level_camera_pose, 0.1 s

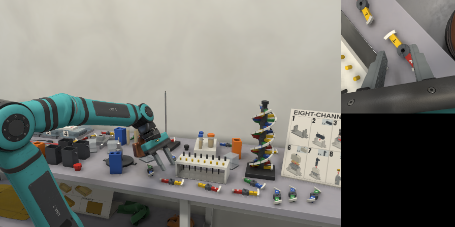R -17 506 1137, 47 85 -21, -74 26 -62, 37. Base. Camera 590, 0 25 97, 100 1 0
R496626534547585479426526438037 B500500500

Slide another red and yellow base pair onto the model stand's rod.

R495629536544588481449508414037
